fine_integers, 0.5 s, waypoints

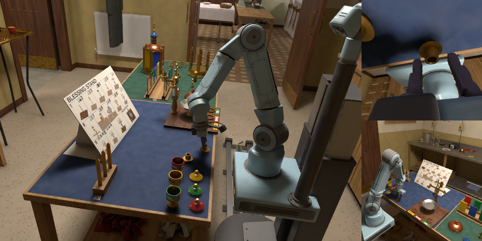R 333 24 51, -21 0 -98, 0 -100 0, 39. Base. Camera 331 1065 731, 9 -87 -48, -99 -14 6
33333,2365,5136,31227,-66,-3335,3876,0,0,0

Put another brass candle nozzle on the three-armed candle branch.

32857,1917,3490,31219,-64,-3314,3876,-2,17,1
